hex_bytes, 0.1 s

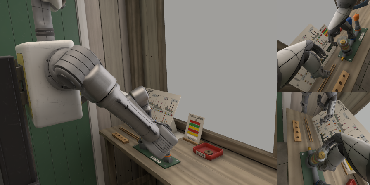R -2 457 1195, 2 100 -1, 21 1 98, 61, tips 12 12 134, 25 89 135, 7 89 135, -11 43 71. L -98 403 1312, 5 100 0, -100 5 -4, 59, tips 12 -13 134, 26 -88 135, 7 -88 136, -11 -44 71. Base. Camera 585, -1 21 98, 100 7 0

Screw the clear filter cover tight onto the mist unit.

80080080080B80054168F8008008008008008008008008008008008008008008008008008006DB800800800800800800800800800800800800800800800
